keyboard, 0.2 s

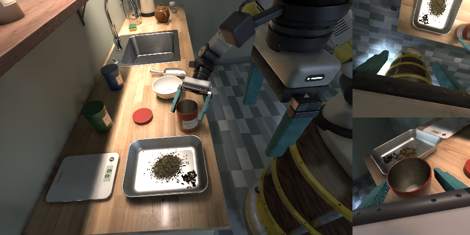R -2 496 481, -40 51 -76, -88 0 47, 110. L 132 245 208, 0 100 0, -3 0 100, 110. Camera 1487, -6 73 68, 100 9 0

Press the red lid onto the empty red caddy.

R> d1 r35 w4 i1 e1 l1
